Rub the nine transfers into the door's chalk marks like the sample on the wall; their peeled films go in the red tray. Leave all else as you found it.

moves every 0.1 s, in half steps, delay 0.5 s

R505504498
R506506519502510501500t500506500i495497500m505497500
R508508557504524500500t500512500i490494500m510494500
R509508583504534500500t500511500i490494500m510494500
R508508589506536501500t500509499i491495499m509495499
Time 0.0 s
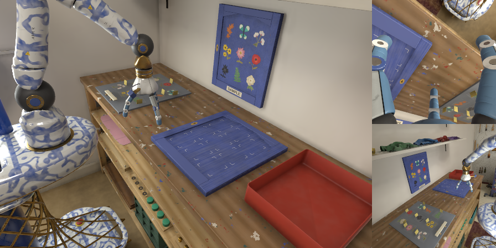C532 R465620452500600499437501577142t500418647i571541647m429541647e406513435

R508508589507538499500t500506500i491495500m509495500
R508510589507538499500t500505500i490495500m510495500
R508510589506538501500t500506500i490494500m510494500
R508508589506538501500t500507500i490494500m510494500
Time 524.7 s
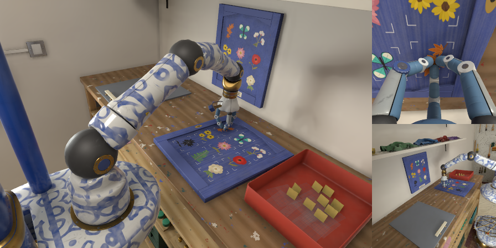C532 R547646472500600500495500600005t500491646i510506646m491505646e501556412

R490510492m497503501
R499510490t500496502
R504510493i502501501
R508508502m499501502
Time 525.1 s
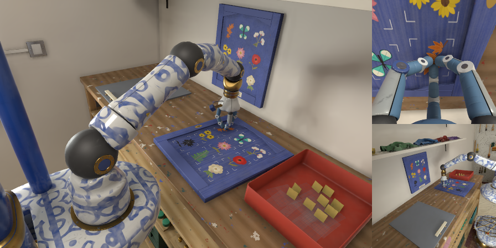C532 R547646474500600500495500600005t500490646i509505646m491504646e501556413

R512508516t500495503
R510508528i502501501
R503510529i500500501m498500501
R491510520t500498501i499500500
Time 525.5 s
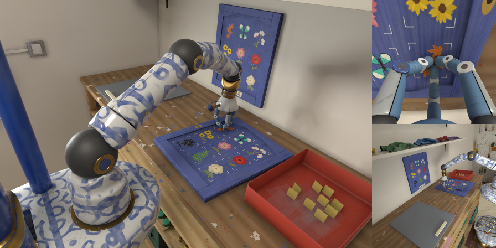C532 R546646473500600500495500600006t500490646i509506646m490507646e500555412

R473510499
R460510478
R466510466t500498501m499500500
R486510467
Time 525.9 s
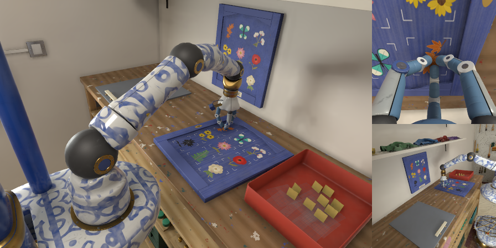C532 R547645476500600500495500600009t500487648i511506647m489507648e501560415

R515510490m501499500
R537508511m500499500
R550508521t500497501
R545510513
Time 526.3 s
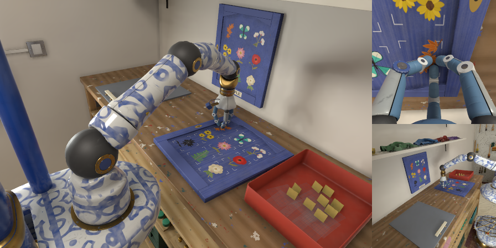C532 R542645475501600500495500600008t500488647i510506647m489506647e498553413

R515510493m501500500
R485508473
R462508461t500497501i501499500
R458508464
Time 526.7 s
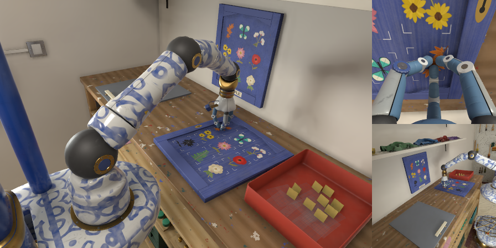C532 R546646474500600500495500600007t500488647i510506647m490506647e501558413

R486508476m499500500
R521508491t500497501
R545508509
R551506523
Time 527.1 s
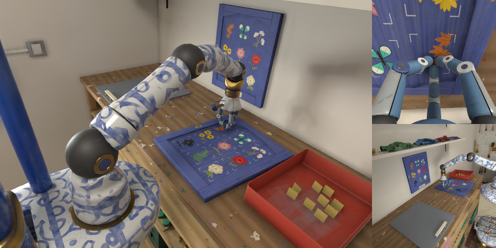C532 R547646472500600500495500600006t500489646i509506647m490506647e500553411

R538492523i500501500
R517478511
R479476493t500501500
R444486474t500502499
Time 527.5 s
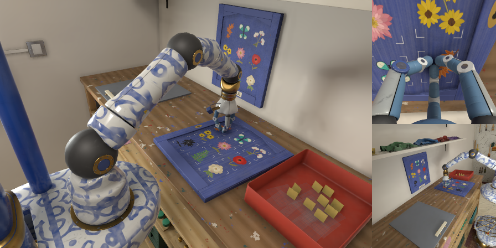C532 R547646468500600500495500600007t500488646i510505647m490505646e501553410

R422496464
R416500458t500502500
R416504458t500501500
R421504461
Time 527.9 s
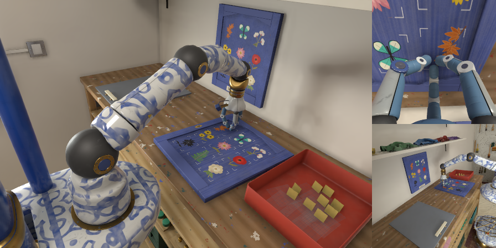C532 R552643472500600500495500600009t500486647i510506647m490506647e502556411

R448504474
hold
hold
hold
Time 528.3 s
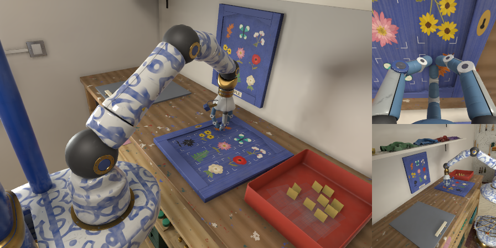C532 R537642464500600501495499600007t500488647i510506647m490506647e494540405

R489512496
R480520491
R485522494
R495520497
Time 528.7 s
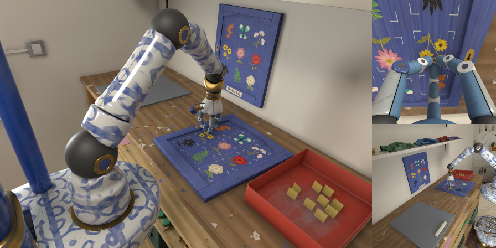C532 R528642460500600500495500600007t500489647i510506647m490506647e490536403

R500518500
R501516498
hold
R502516496
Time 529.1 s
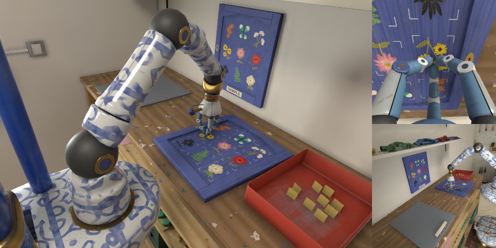C532 R525644459500600500495500600007t500489647i510506647m490506647e490536403

R506516494t500499501
R507516495m500500501
R507514499
R506514506i500500501
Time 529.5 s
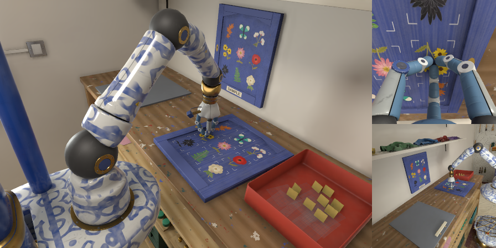C532 R525646459500600501495499600007t500489646i510506646m490506646e490536403

R502512508t500497502m497499501
R495512509
R490512506t500496502
R487512499i501502501m497501501
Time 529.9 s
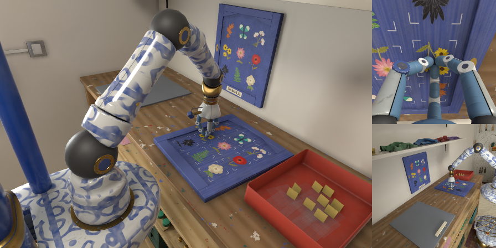C532 R526646458500600500495500600004t500490646i510505646m493506646e491537403

R491510491
R497510489t500495503i503502502m497502502
R504510493
R508508502t500494503
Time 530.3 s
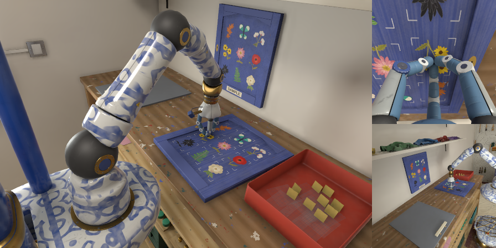C532 R526646459500600500495500600004t500490646i509505646m491504646e490537404

R510510515t500494502i504500501
R510510528m498501501
R503510529
R492510519
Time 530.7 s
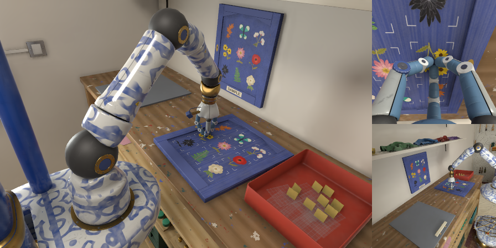C532 R525646458500600501495499600005t500490646i508506647m490506647e490536403

R472510496i500501500m499501500
R461510476m500501500
R467510464t500498501e476470482
R487508465
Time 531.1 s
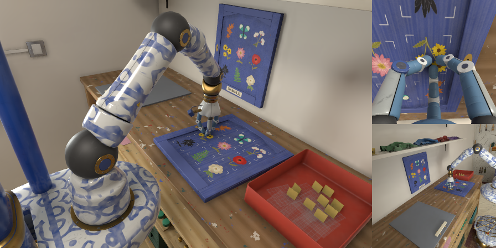C532 R526646463500600500495500600009t500487647i511506647m489506647e491539406

R515508490
R538508514i500499500m500499500
R551508523
R547508514
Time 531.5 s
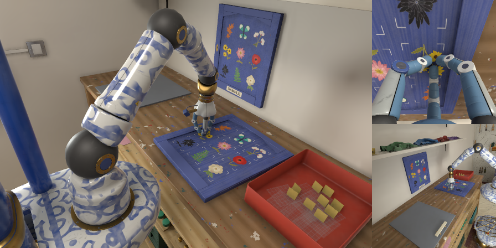C532 R521646460500600501495499600009t500488647i511507647m489507647e487535404

R516508491t500498501i499500500m500499500
R483508473
R460508460
R459508462t500498502
